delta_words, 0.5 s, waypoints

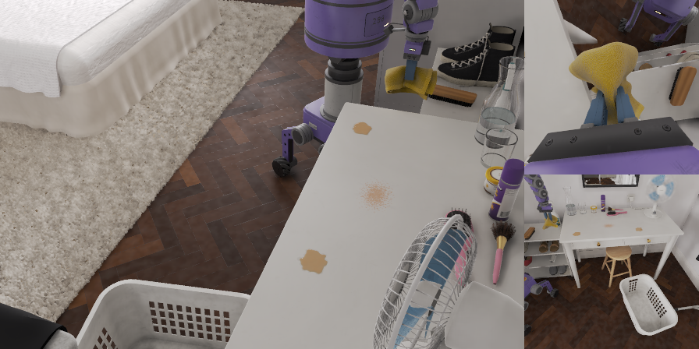R 439 825 1480, 0 100 1, 37 -1 93, 20. Base. Camera 1678, -3 64 77, 100 4 0

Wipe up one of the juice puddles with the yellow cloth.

R left 109 up 3 near 23 tipaway 0 close 9 B500500500
